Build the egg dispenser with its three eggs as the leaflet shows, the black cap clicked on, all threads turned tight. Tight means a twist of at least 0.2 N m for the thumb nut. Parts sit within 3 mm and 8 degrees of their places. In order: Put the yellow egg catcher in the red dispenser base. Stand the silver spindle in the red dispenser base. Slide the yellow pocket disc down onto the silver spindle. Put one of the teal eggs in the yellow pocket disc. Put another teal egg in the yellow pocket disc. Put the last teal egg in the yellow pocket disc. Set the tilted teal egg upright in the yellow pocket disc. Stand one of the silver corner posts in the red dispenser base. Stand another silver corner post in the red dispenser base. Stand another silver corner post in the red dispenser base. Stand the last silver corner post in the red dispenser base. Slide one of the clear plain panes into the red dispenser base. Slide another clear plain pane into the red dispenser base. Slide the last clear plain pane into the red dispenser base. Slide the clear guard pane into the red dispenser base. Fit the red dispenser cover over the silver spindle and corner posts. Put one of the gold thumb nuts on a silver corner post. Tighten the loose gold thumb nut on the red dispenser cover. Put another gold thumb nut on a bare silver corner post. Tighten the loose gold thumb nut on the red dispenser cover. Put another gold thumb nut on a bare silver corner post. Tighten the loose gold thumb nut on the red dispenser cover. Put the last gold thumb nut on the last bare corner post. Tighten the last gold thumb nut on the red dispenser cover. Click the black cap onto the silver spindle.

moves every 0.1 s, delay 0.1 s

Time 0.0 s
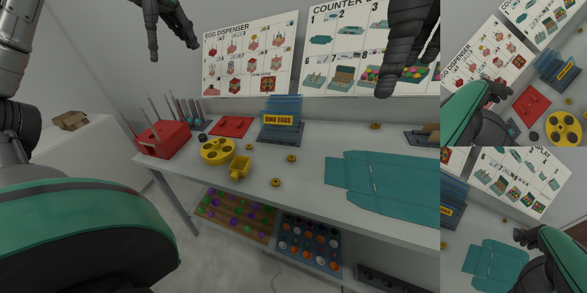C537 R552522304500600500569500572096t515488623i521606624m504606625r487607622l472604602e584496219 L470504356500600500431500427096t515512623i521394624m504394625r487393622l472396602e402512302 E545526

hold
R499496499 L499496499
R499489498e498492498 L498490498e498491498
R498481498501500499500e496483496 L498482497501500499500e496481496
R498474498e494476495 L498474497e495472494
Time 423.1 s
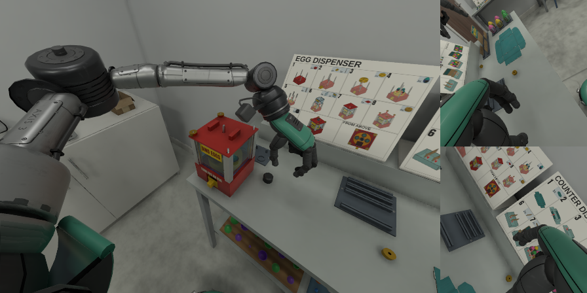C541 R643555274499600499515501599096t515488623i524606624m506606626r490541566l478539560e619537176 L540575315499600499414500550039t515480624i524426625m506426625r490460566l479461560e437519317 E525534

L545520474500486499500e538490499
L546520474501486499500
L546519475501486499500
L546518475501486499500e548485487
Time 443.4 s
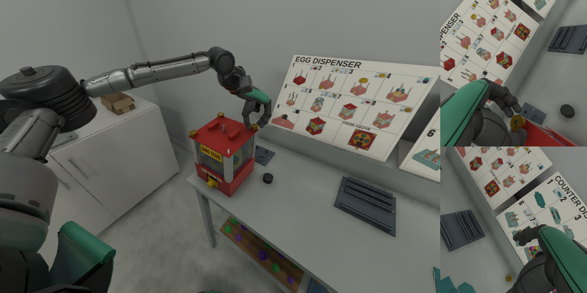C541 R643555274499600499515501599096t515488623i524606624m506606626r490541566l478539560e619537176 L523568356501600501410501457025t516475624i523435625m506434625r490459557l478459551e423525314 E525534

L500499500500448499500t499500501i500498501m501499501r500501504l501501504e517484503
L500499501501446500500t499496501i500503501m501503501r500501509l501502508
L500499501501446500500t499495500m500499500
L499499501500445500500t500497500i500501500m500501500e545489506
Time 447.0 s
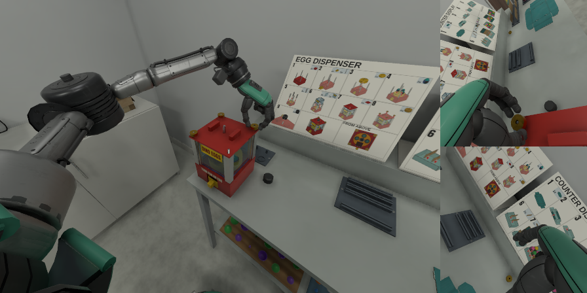C541 R643555274499600499515502599096t515488623i524606624m506606626r490541566l478539560e619537176 L523568356499600502402499519025t516475624i523435625m506435625r490457556l478459551e432529317 E525534

L500498500500451497500
L500498500500452498500
L500499500500452499500
L501499500500450499500
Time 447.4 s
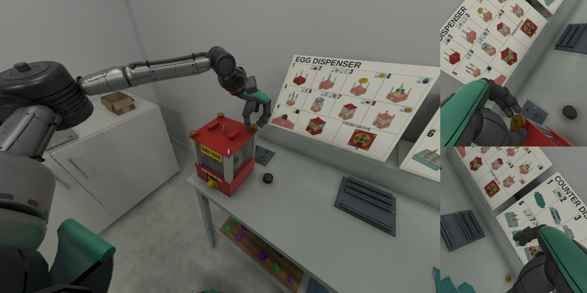C541 R643555274499600499515501599096t515488623i524606624m506606626r490541566l478539560e619537176 L523568356501600501414501450024t516474624i523435625m506435625r490457556l478459551e423523314 E525534

L500499500500447499500t499498501i501501501m501502501r500503510l501502509e524484504
L500500501500446500500t499496501i501503501m501503501
L500499501501446500500t499496500i501504500m500499500e543486506
L499499500501445500500t499498499i500501499m500501499
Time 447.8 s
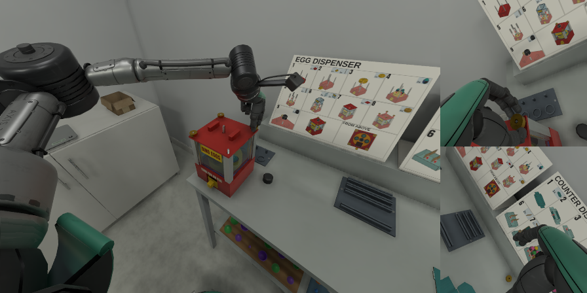C541 R643555274499600499515501599096t515488623i524606624m506606626r490541566l478539560e619537176 L523568356502600501471501404022t516472625i524436626m506435626r490460563l479461558e431517315 E525534

L499499499501455500500t501493498i499503499m500505498l500500499e541491502
L500499500500493501500t502487496i499505498m500507498r500500497l500500497
L500499500500532502500t502486496i499507498m499508497
L499499499500551501500t501488497m499507498r500500497l501500497
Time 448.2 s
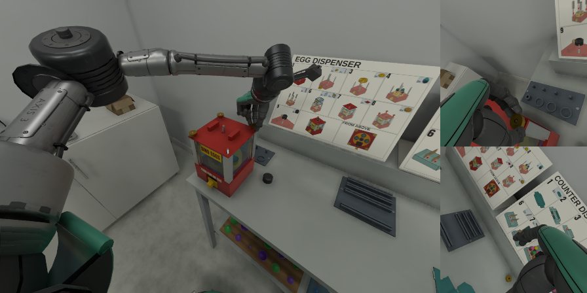C541 R643555274499600499515501599096t515488623i524606624m506606626r490541566l478539560e618537176 L522568356501600502522501402019t515470624i524438625m507435625r490460565l479461558e442514316 E525534

L499499500501554501500r500500497e459510494
L500500500501554501500t500487496m500508497l501499498
L501499500500554501500m500507497r500500497l500500498
L501499500500551500500l500500498
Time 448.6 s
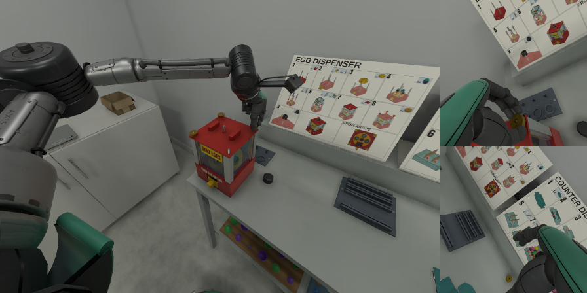C541 R643555274499600499515501599096t515488623i524606624m506606626r490541566l478539560e619537176 L523568356500600502449501414018t517470624i524438625m506436625r490460561l479460555e427518314 E525534

L501499500500549499500r500499497l500500498
L501499500500548500500
L502500500500549500500
L502500500500551500500t499486496r500499498l500499499
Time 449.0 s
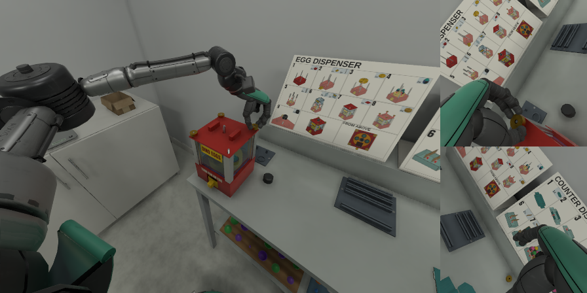C541 R643555274499600499515501599096t515488623i524606624m506606626r490541566l478539560e619537176 L523568356500600502408501462017t517470624i524439625m505437625r490460558l479460553e424525314 E525534

L502500500500553500500
L503500499499554500500
L503500499499554501500t498487496i499504499m501505498r499499499l500499499
L503500498500555501500t499493498i499502499m500502499r500499500
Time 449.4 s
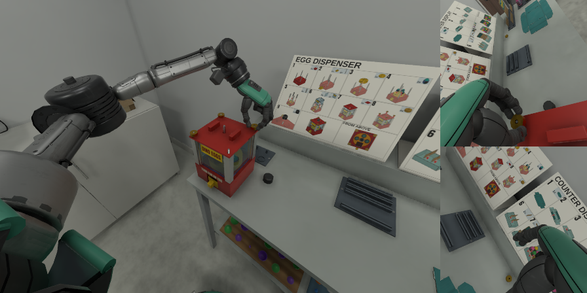C541 R643555274499600499515501599096t515488623i524606624m506606626r490541566l478539560e619537176 L523568356501600503410499543018t517471624i524439625m506438625r490459556l478459552e438531319 E525534

L503500498500555501500t499500500i500500499m499500500r500500501l500500501
L503499497499541501500t500501500i500499500m499499500r500501501l500501501
L502499497499520501500t499501500i500499500m500497500r500501500
Lt499500499i500498500m500496500
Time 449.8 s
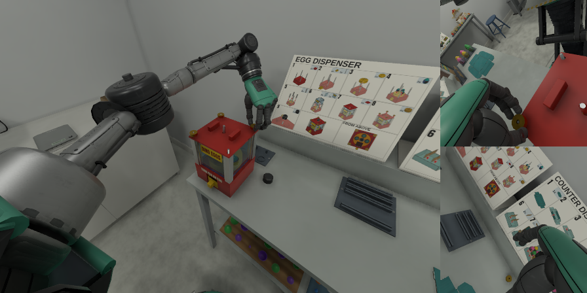C541 R643555274499600499515502599096t515488623i524606624m506606626r490541566l478539560e619537176 L523568356502600502460499592021t518474625i524438624m505438624r490458557l478459552e462531318 E525534

L500499498i500498500
L500499498500500501500
L501500499500487501500e482499503
L501500501500465500500t499497500
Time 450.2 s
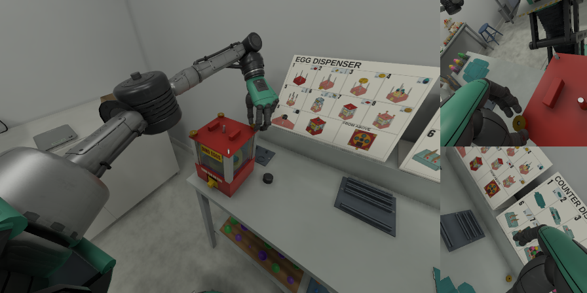C541 R643555274499600499515501599096t515488623i524606624m506606626r490541566l478539560e619537176 L523568356501600502465499594027t518477624i524436624m505434624r490459557l478459552e465530318 E525534

L500500501500451499500
L499499500500446498500t499496500e436503501
L499498499499445498500
L500498499499446497500t501496499e447494491
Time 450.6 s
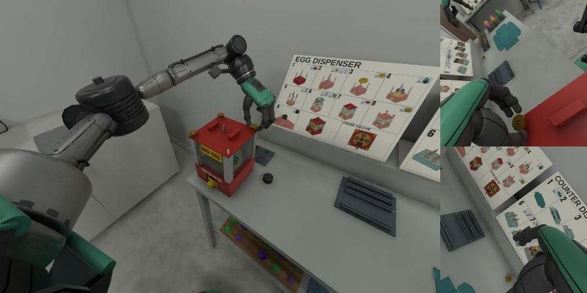C541 R643555274499600499515502599096t515488623i524606624m506606626r490541566l478539560e619537176 L523568356499600503417498556026t516476624i524436625m505434624r490459557l478459552e443531319 E525534

L501499499500447498500
L501499500500449498500
L500498500500450498500
L500499500500451498500e490481494
